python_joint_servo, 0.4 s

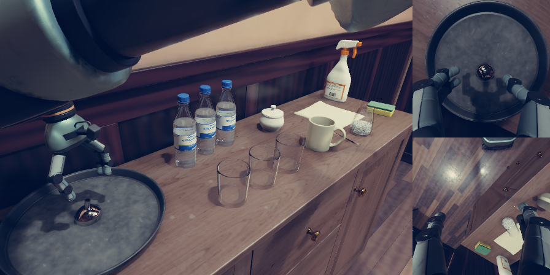R joints 57 0 58 0 -116 -90, 656 -236 245, 0 0 -100, 0 100 0, 126, tips 0 -75 146, 12 74 147, -12 74 147. L joints -6 72 61 84 -83 -48, 338 673 102, -4 -17 -98, -95 32 -1, 76, tips 0 47 145, 12 -46 147, -12 -46 147. Torso joints 850. Camera -102 368 461, 87 10 -48, 11 -99 0
right.servo_j([1.001, 0.001, 1.019, 0.001, -2.019, -1.571])
right.gripper.move(0.126)
right.move_thumb(0.000, -0.075, 0.146)
right.move_index(0.012, 0.074, 0.147)
right.move_middle(-0.012, 0.074, 0.147)
left.servo_j([-0.104, 1.254, 1.069, 1.473, -1.447, -0.841])
left.gripper.move(0.076)
left.move_thumb(0.000, 0.047, 0.145)
left.move_index(0.012, -0.046, 0.147)
left.move_middle(-0.012, -0.046, 0.147)
torso.move(0.850)

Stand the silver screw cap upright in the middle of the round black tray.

right.servo_j([1.000, 0.001, 1.021, 0.001, -2.020, -1.571])
left.servo_j([-0.006, 1.250, 1.057, 1.455, -1.590, -1.022])
left.move_thumb(0.000, 0.048, 0.145)
left.move_middle(-0.012, -0.047, 0.147)
